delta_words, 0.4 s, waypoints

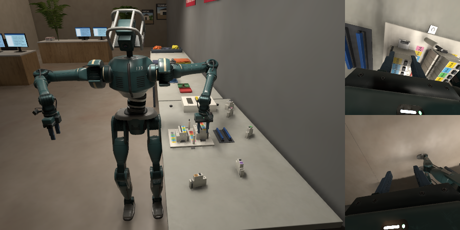R -657 607 1057, 0 100 1, -8 -1 100, 58. L 192 678 1220, 0 100 0, -100 0 -9, 43. Base. Camera 752, 0 42 91, 100 0 0

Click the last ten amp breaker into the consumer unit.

R right 2 near 1 tipaway 0 L down 8 tipaway 0 close 11 B500500500
